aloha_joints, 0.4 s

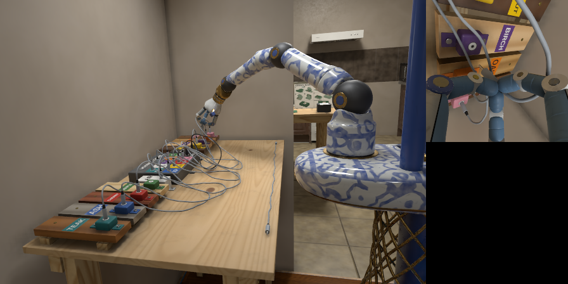R joints 49 58 15 58 12 29 -37, 674 -447 144, 62 -17 -76, 74 -20 64, 2, tips 0 -7 130, 9 4 133, -9 4 133. Torso joints 579. Base. Camera 248 988 395, 25 -94 -23, -97 -24 -6
[0.848, 1.007, 0.262, 1.017, 0.201, 0.514, -0.653, 0.02, 0.000, -0.007, 0.130, 0.009, 0.004, 0.133, -0.009, 0.004, 0.133, 0.579, 0.000, 0.000, 0.000]

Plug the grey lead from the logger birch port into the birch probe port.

[0.837, 1.071, 0.267, 0.972, 0.199, 0.488, -0.665, 0.00, 0.000, -0.006, 0.130, 0.002, 0.002, 0.128, -0.002, 0.002, 0.128, 0.579, 0.000, 0.000, 0.000]
